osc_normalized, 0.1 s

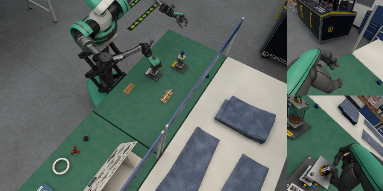R 523 41 131, -1 0 -100, 100 9 -1, 1, tips 16 35 106, 21 56 107, 7 45 64, -10 43 56, -22 41 51. L 525 454 270, 70 -26 -67, -34 -94 1, 30, tips 15 -24 124, 24 -69 125, 6 -70 125, -10 -40 66, -21 -40 59. Base. Camera 1118 -1021 1574, -30 46 -84, 82 57 2

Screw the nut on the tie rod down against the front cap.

[0.000, 0.006, 0.002, -0.002, -0.001, 0.270, 0.88, 0.000, 0.000, 0.000, -0.003, 0.013, 0.000, 0.000, -0.003, 0.021, 0.001, -0.002, 0.010, -0.001, 0.000, 0.009, 0.000, 0.000, 0.000, 0.000, 0.000, 0.000, 0.37, 0.000, 0.000, 0.000, 0.000, 0.000, 0.000, 0.000, 0.000, 0.000, 0.000, 0.000, 0.000, 0.000, 0.000, 0.000, 0.000, 0.000, 0.000]
